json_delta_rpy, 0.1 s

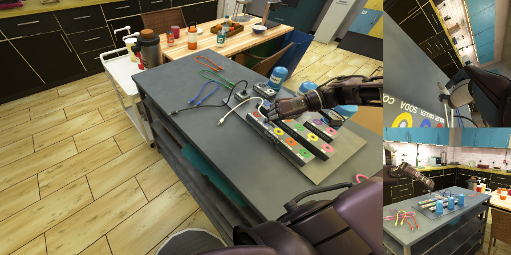R 369 -401 96, 39 23 -89, 7 96 27, 1, tips 14 30 104, 13 49 105, 6 38 53, -9 36 47, -18 35 43. Base. Head -20 50. Camera 123 -30 487, 61 -22 -76, -34 -94 0

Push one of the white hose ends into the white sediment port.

{"arm": {"position": {"x": -11.7, "y": 3.5, "z": -7.0}, "rotation": {"roll": 0.0, "pitch": -0.1, "yaw": 4.0}, "grip": 0.00}}
